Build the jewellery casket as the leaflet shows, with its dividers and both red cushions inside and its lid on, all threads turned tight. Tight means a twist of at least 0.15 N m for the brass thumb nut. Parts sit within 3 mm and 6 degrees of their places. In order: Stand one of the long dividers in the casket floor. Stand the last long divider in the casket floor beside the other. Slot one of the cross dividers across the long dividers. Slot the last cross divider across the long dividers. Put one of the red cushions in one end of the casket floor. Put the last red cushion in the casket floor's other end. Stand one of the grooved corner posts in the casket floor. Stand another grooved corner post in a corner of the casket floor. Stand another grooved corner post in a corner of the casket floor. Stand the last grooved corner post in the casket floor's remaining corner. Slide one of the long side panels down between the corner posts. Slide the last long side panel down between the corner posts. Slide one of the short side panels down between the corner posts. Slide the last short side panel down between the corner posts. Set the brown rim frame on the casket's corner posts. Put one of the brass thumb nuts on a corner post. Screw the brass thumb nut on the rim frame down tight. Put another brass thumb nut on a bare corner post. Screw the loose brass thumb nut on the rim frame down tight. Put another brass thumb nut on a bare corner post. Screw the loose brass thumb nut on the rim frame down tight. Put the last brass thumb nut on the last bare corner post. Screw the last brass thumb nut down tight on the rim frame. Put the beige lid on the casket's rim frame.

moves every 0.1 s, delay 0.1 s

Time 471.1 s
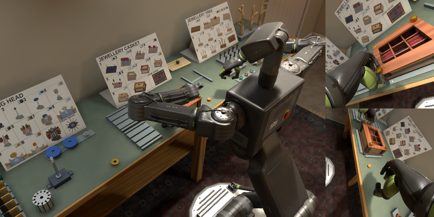C542 R586754585500600500400500497016t517525607i517569608m507543574r490540566l478539560e683696572 L508764532498600500586502449014t517473607i517433607m507457574r490460566l479461559e475701472

L500501498499457501500e520483540
L500501498499467501500e516482529
L500500498499480500500e511486516
hold
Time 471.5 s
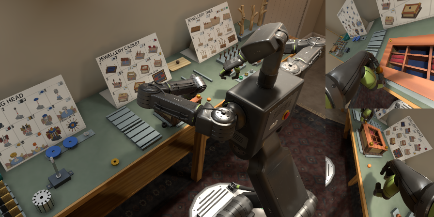C542 R586754585500600500400500497016t517525607i517569608m507543574r490540566l478539560e683697572 L508764532497600500600503504014t517473607i517433607m507457574r490460566l479461559e481695485

hold
L500500499500500500500
hold
hold
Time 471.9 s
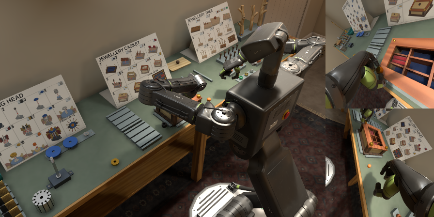C542 R585754585500600500400500497016t517525607i517569608m507543574r490540566l478539560e683697572 L508764532498600499600502507014t517473607i517433607m507457574r490460566l479461559e482695485

hold
hold
L499501499500501500500t500495500i500505501
L498501500500503500500
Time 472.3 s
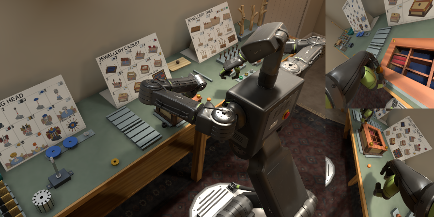C542 R586754585500600500400500497016t517525607i517569608m507543574r490540566l478539560e683697572 L508764532498600499600502506012t517472607i517434608m507457574r490460566l479461559e482695485

L499501499500514500500i500505500
L499501499500527500500t500502499i500501499
L499501499500540500500t501499498i501504497m500500499r500500499e486485475
L499501498500550499500t500495497i501507496m500500497r500500497l500500498
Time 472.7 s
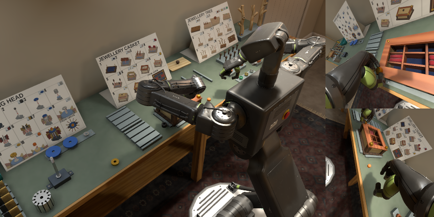C542 R586754585500600500400500497016t517525607i517569608m507543574r490540566l478539560e683697572 L507764533497600499595502470009t518471606i518437607m507457574r490460566l479461559e478692479

L500500497499555499500t500491497i501509496e480482454
L500500498499556500500m500500497r500500497l501500497
L500500498500557499500t500491497i502510496m500500497r500500497e487483451
L500500498500556499500m500500497r500500497l501499497
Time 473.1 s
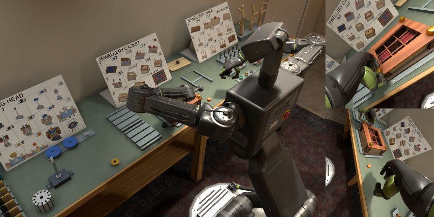C542 R585754585500600500400500497016t517525607i517569608m507543574r490540566l478539560e683697572 L507765533498600499542500409007t519470606i518438608m507457570r490460562l479461556e471685459

L500500498500550499500m500500497r500500497e498476473
L500501498500544499500m500500497r500500497l500500498
L501501498500537499500t499492496m500500497r500499497l500500498e514456512
L500500498501525499500
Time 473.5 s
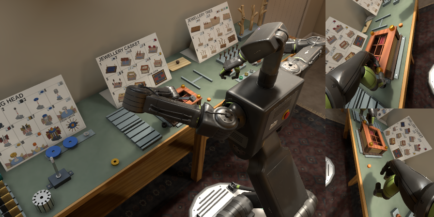C542 R585754585500600500400500497016t517525607i517569608m507543574r490540566l478539560e683697572 L508765532497600499477498403007t519469607i518438608m507457566r491460558l479461553e473673456

L498500499501515499500m500500497l500499498e515471516
L498500499500511500500m500499498r499499499e508487508
L498500500500510501500m500499498l500499499
L499500500501510500500m500499499r499499499l500499499
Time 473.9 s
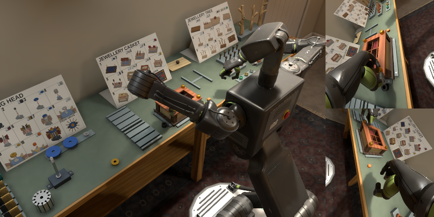C542 R586754585500600500400500497016t517525607i517569608m507543574r490540566l478539560e683697572 L507765532497600499458498409008t519469607i518438608m507456564r490459557l479459551e476667459

L499500500500510500500m500499499r500499499
L499500500500511500500r500498499
L499500500500511500500
L499500500500510499500e493525491
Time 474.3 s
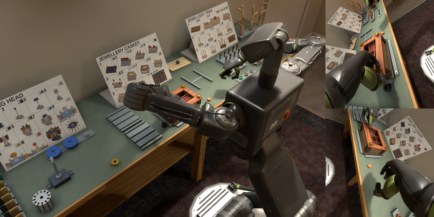C542 R585754585500600500400500497016t517525607i517569608m507543574r490540566l478539560e683697572 L507765532497600500444498417008t519469607i518438608m507455563r490457556l478459551e471678454

L499500500500512500500
L499500500499523500500e494536495
L499501500499536500500e496545504
L499501500499545499500
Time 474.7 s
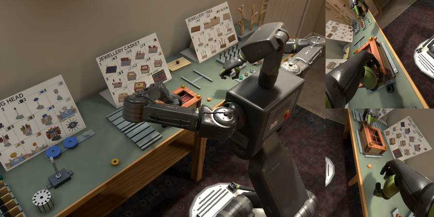C542 R586754585500600500400500497016t517525607i517569608m507543574r490540566l478539560e683696572 L507765532497600500414497448008t519469607i518438608m507455563r490457556l478459551e469693453

L499501500499552499500
L499501500499555500500e513512546
Re501503499 L499501500499556500500
L499501500498552500500e519500546
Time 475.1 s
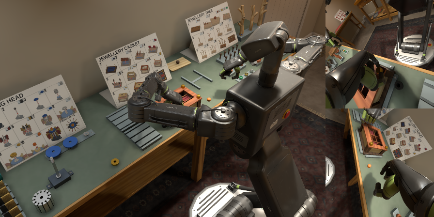C542 R585754585500600500400500497016t517525607i517569608m507543574r490540566l478539560e683696572 L508765532498600500401498517008t519469606i518438608m507455563r490457556l478459551e474700469

L499501500498542500500
L499501500499528500500
L499501500500513500500
hold
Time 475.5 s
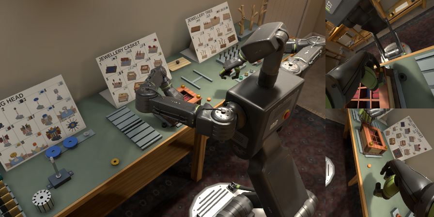C542 R586754585500600500400500497016t517525607i517569608m507543574r490540566l478539560e683697572 L507765532499600500418499557008t519469606i518438608m507455563r490457556l478459551e478700479

hold
L500501500499500501500
hold
hold
